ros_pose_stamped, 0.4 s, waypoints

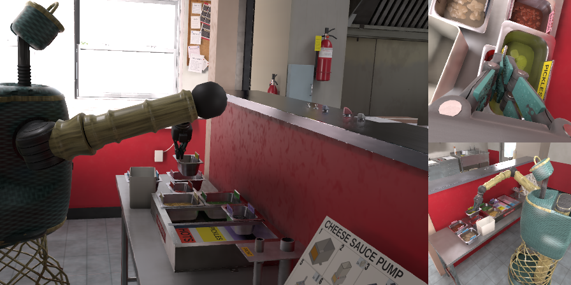R 691 128 219, 14 45 -88, 97 -26 2, 4. Camera -185 -1732 630, 48 86 -17, 87 -48 4
pose: {position: {x: 0.6907, y: 0.1285, z: 0.2195}, orientation: {x: -0.767, y: -0.593, z: -0.199, w: 0.141}}
gripper: {position: 0.0037}

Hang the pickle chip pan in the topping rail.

pose: {position: {x: 0.6535, y: -0.0184, z: 0.2192}, orientation: {x: -0.768, y: -0.593, z: -0.199, w: 0.140}}
gripper: {position: 0.0000}
